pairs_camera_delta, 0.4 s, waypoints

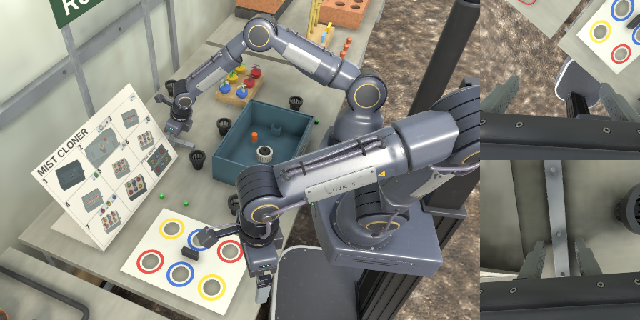R -231 -76 1457, -24 60 76, 39 -65 65, 40. L 25 206 775, -3 69 72, -22 -71 67, 110. Base. Camera 1025, 3 -69 -72

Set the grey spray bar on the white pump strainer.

R: position x=+0 y=+2 z=+4 rotation rx=+0.0 ry=-0.1 rz=+0.1 grip=-40 | L: position x=+0 y=+0 z=+0 | base forward=+0 left=+0 turn_left=+0.0
